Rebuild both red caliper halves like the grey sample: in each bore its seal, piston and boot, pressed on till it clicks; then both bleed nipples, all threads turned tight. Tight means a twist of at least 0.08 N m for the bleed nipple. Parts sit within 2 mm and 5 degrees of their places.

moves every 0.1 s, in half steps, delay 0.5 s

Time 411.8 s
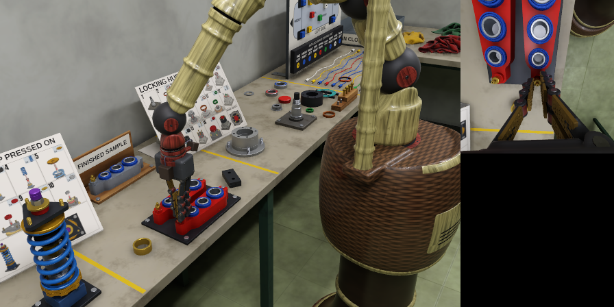C529 R458679497498600500575501434012e527529512

R503494498498606501500
R503494498498608501500
R503494498498608501500
R503494498498606501500
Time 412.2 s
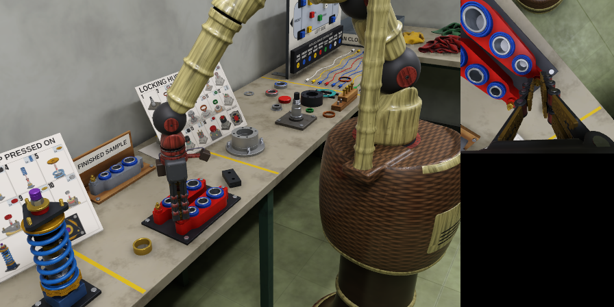C529 R459679497499600500504500400012e527529512

R502494499498606501500
R502494499498606501500
R502494499498608501500
R502494499498608501500
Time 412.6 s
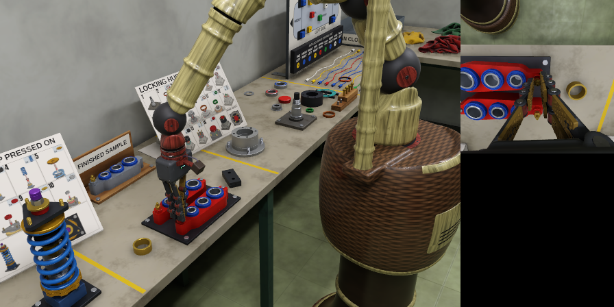C529 R459679496499600501431500428012e527529512

R502494499498606501500
R502494499498606501500
R502494499499608503500
R502494499499600503500
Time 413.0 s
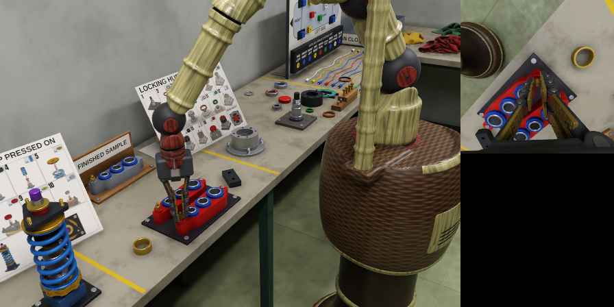C529 R459679496499600501400499500012e527530512

R503494501498562501500
R502494499500522500500
Re486498497
hold
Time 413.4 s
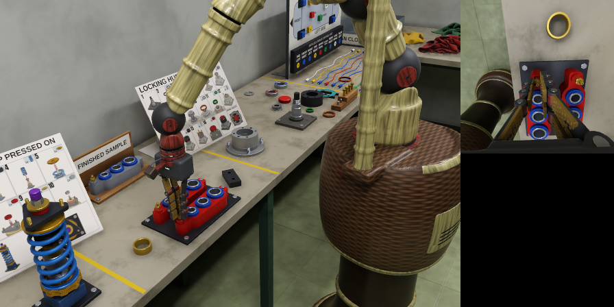C529 R459679496499600500431499572012e527530512

hold
R502494499500500500510
hold
hold
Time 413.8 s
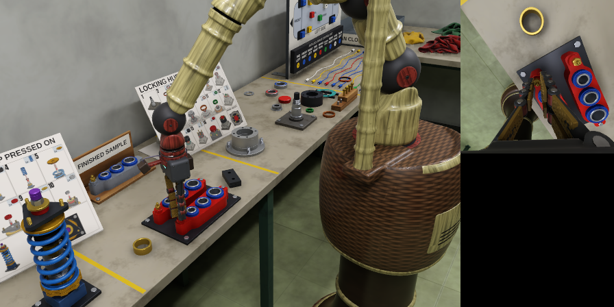C529 R459679496499600500453499588012e526529512

hold
hold
hold
R504498502500492500500
R504498502500454500500
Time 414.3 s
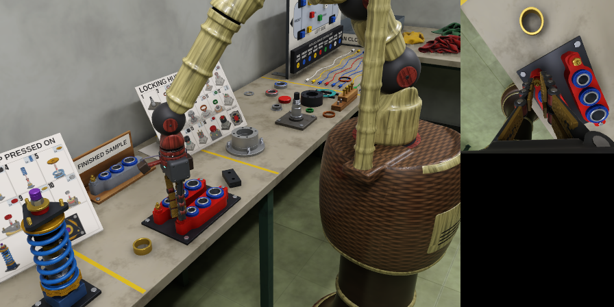C529 R459679496499600500453499588014e526529512

R504496500501416502500
R503496498501398502500
R504496500500394500500
R503496501500392500500
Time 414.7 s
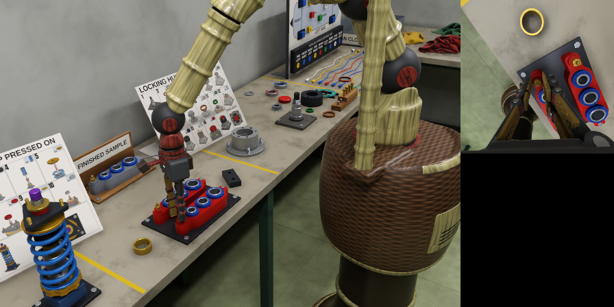C529 R458679496499600500452499588022e526529512

R503496501500392500500
R503496501500392500500
R502496499502394499500
R502496499502394499500
